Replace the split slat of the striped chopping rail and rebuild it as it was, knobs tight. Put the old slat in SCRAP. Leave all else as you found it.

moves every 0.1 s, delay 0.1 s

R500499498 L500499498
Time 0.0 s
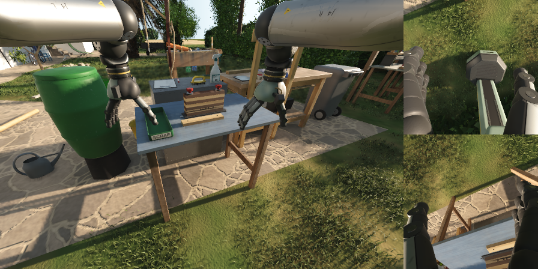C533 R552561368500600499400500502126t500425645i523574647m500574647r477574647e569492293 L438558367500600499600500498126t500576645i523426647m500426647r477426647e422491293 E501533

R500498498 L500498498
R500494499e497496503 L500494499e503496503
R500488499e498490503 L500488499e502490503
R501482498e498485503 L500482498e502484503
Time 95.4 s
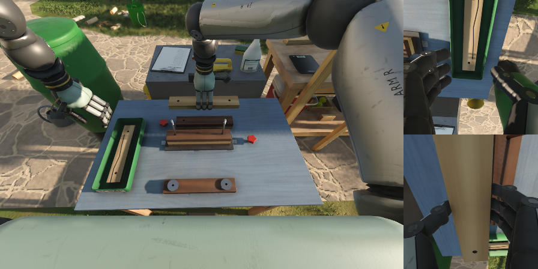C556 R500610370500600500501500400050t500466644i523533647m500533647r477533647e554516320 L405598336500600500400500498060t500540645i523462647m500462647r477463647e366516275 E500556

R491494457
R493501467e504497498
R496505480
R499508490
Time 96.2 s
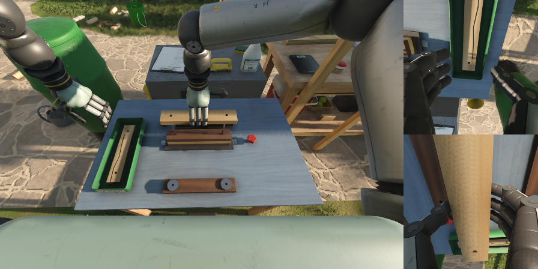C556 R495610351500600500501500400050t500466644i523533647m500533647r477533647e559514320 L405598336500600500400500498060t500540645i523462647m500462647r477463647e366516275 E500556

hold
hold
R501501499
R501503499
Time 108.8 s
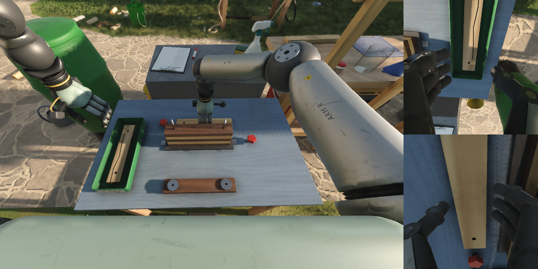C556 R502649378500600500502500400064t500458644i523540646m500540646r477540646e546544325 L405598336500600500400500498060t500540645i523462647m500462647r477463647e366516275 E500556

R501514499t500508500i500492500m500492500r500492500
R501514499t500506500i500495500m500495500r500495500
R501510499t500505500i500495500m500495500r500495500
R501505499t500501500i500499500m500499500r500499500
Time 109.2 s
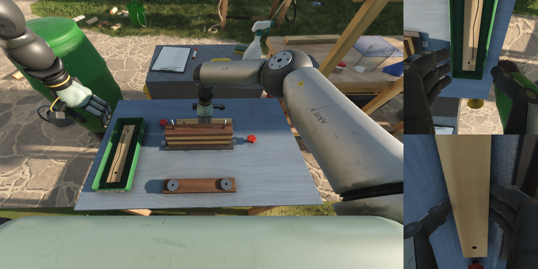C556 R502655378500600500502500400055t500462644i523535646m500535646r477535646e544548325 L405598336500600500400500498060t500540645i523462647m500462647r477463647e366516275 E500556

Rt500514498i500493499m500493499r500493499
Rt500526493i500487498m500487498r500487498
Rt500534488i500482496m500483496r500482496
Rt500532489m500483496
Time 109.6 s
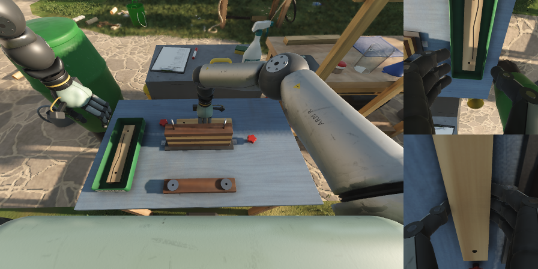C556 R502657379500600500502500400050t500465644i523533646m500533646r477533646e544549325 L405598336500600500400500498060t500540645i523462647m500462647r477463647e366516275 E500556

R502496498t500533489i500481496m500481496r500481496
R501490498
R501478499
R501466499
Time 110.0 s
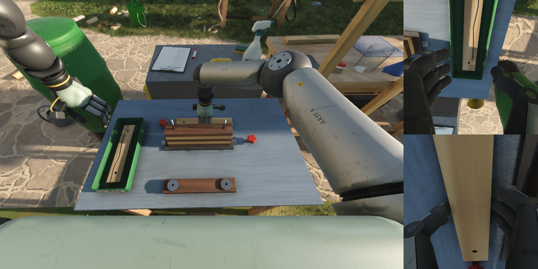C556 R502654378500600500502500400050t500466644i523533646m500533646r477533646e544548325 L405598336500600500400500498060t500540645i523462647m500462647r477463647e366516275 E500556

R501454499
R501447498
R501444498
R501445497
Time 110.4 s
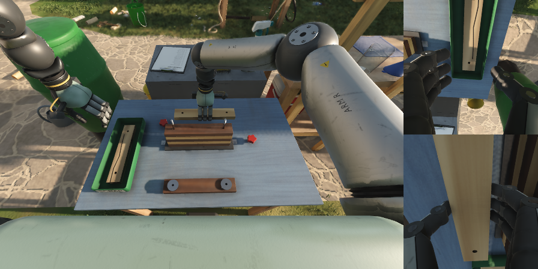C556 R502634378500600501501501400050t500466644i523533646m500533646r477533646e548535325 L405598336500600500400500498060t500540645i523462647m500462647r477463647e366516275 E500556

R500447491
R498451483
R494457471
R492470459e512473491
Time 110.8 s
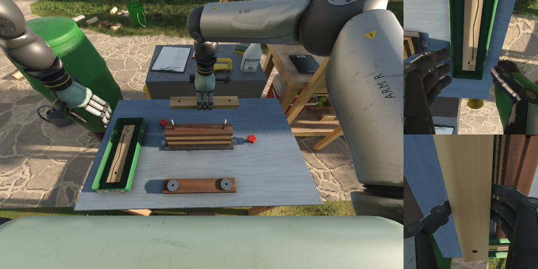C556 R501612374500600501501501400050t500466644i523533646m500533646r477533646e552521322 L405598336500600500400500498060t500540645i523462647m500462647r477463647e366516275 E500556

R491482454e512479493
R491493456e511490496
R492501464
R496505477
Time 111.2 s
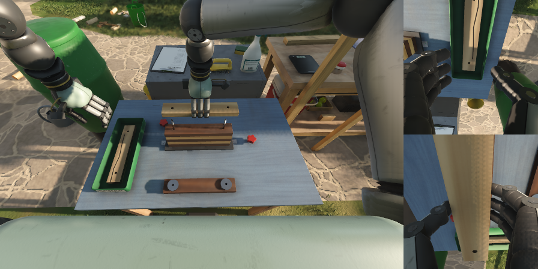C556 R496606355500600501502501400050t500466644i523533646m500533646r477533646e559512319 L405598336500600500400500498060t500540645i523462647m500462647r477463647e366516276 E500556

R498508487
R500510495
R501507498
hold
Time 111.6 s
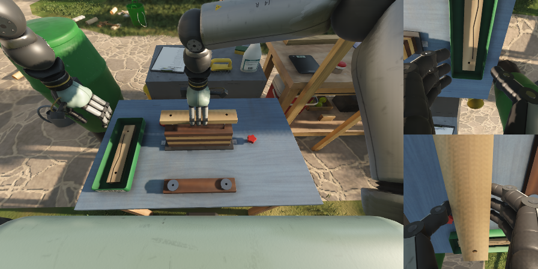C556 R495610351500600500501500400050t500466644i523533646m500533646r477533646e560514320 L405598336500600500400500498060t500540645i523462647m500462647r477463647e366516275 E500556

hold
R501501498
R501504499
R501505499
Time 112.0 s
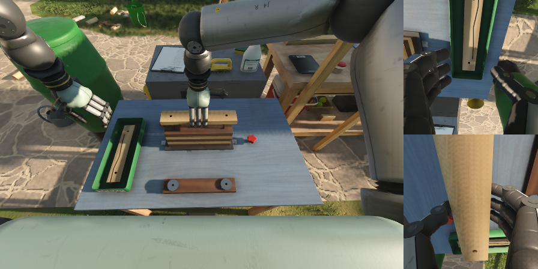C556 R495611351500600500501500400050t500466644i523533646m500533646r477533646e560515320 L405598336500600500400500498060t500540645i523462647m500462647r477463647e366516275 E500556

R501503499
R501501499
hold
hold
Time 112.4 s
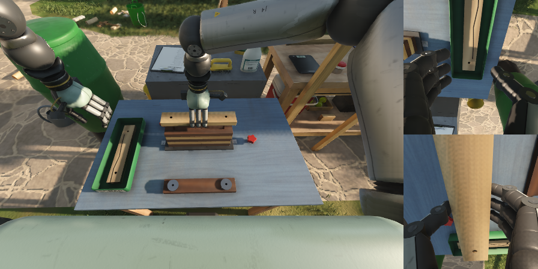C556 R495613351500600500502500400050t500466644i523533646m500533646r477533646e560516320 L405598336500600500400500498060t500540645i523462647m500462647r477463647e366516275 E500556

R502503499
R502509499
R501517499
R501522499
R501522499
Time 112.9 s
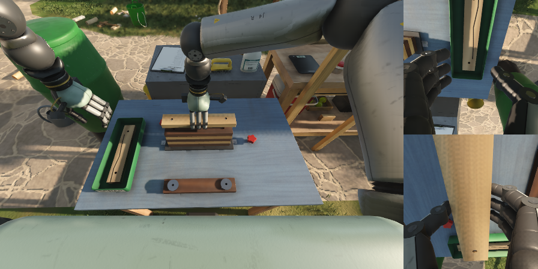C556 R495617351500600500501500400050t500466644i523533646m500533646r477533646e559519321 L405598336500600500400500498060t500540645i523462647m500462647r477463647e366516275 E500556

R501520498t500525493i500486497m500486497r500486497
R501514498t500509498i500495499m500495499r500495499
R501508499t500499500i500501500m500501500r500501500
hold
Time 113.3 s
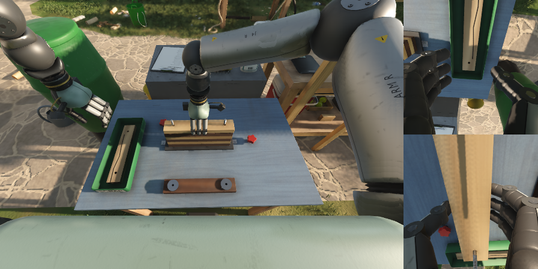C556 R496626350500600500502500400051t500465644i523533646m500533646r477533646e559524323 L405598336500600500400500498060t500540645i523462647m500462647r477463647e366516275 E500556

Ri500501500m500501500r500501500
R501500498t500500499i500501500m500501500r500501500
Rt500498500i500503500m500503500r500503500
Rt500495500i500505500m500505500r500505500
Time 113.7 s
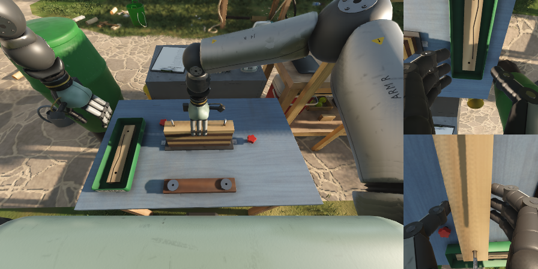C556 R495627351500600500502500400055t500463644i523535646m500535646r477535646e559525323 L405598336500600500400500498060t500540645i523462647m500462647r477463647e366516275 E500556

R501499499t500495501
hold
R501496499t500499500
R501491499
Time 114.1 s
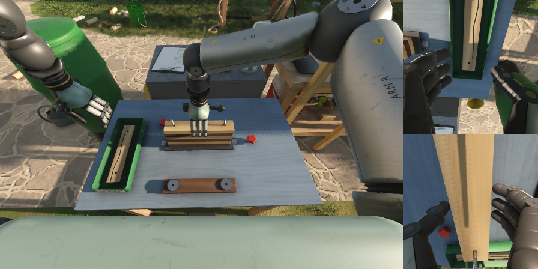C556 R495627351500600500502500400063t500458645i523539646m500540646r477540646e559525323 L405598336500600500400500498060t500540645i523462647m500462647r477463647e366516275 E500556

R501485496
R501479492
R502480483e504485495
R502488471
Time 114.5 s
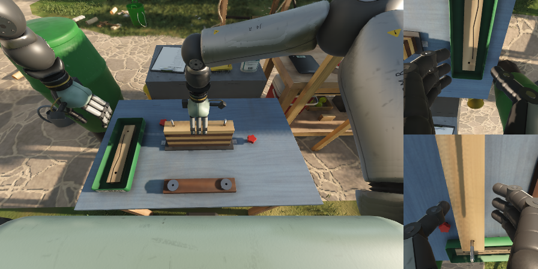C556 R495621349500600500502500400063t500459645i523540646m500540646r477540646e560521322 L405598336500600500400500498060t500540645i523462647m500462647r477463647e366516275 E500556

R502495459
R502499451
R502500448
R502500446
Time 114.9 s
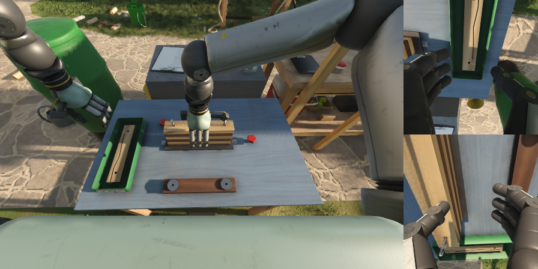C556 R496618330500600501502501400063t500459644i523540646m500540646r477540646e564518321 L405598336500600500400500498060t500540645i523462647m500462647r477463647e366516275 E500556

R502501447e496499500
R502505447e492500501
R501513451
R501525459
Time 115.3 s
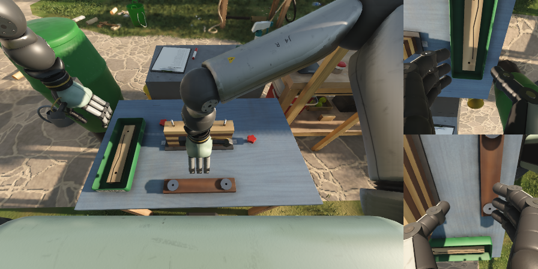C556 R496620307500600501502501400063t500459644i523540646m500540646r477540646e563518321 L405598336500600500400500498060t500540645i523462647m500462647r477463647e366516276 E500556

R502537469
R502545482
R501545491
R501540496e489528504
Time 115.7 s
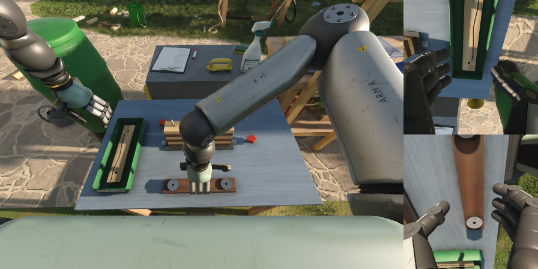C556 R496637296500600500502500400063t500459644i523540646m500540646r477540646e555529325 L405598337500600500400500498060t500540645i523462647m500462647r477463647e366516276 E500556

R501531498
R501520499
R501511499
hold
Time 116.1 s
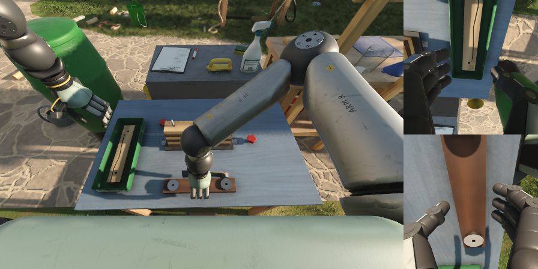C556 R496649295500600500502500400063t500459644i523540646m500540646r477540646e552539326 L405598336500600500400500498060t500540645i523462647m500462647r477463647e366516276 E500556

hold
hold
R501502499
R501506499t500502500i500498500m500498500r500498500
R501512500t500505500i500495500m500495500r500495500
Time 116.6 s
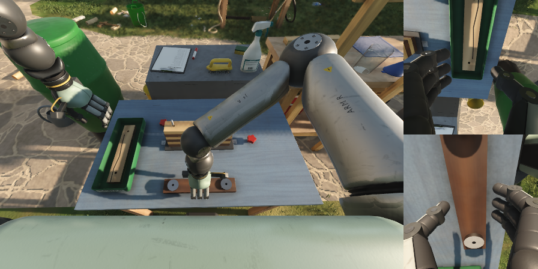C556 R496650296500600500502500400063t500459644i523540646m500540646r477540646e552540326 L405598336500600500400500498060t500540645i523462647m500462647r477463647e366516276 E500556

R501516500i500491500m500492500r500491500
R501514499t500505500i500495500m500495500r500495500
R501508499t500505500i500495500m500495500r500495500
Rt500501500i500499500m500500501r500499500
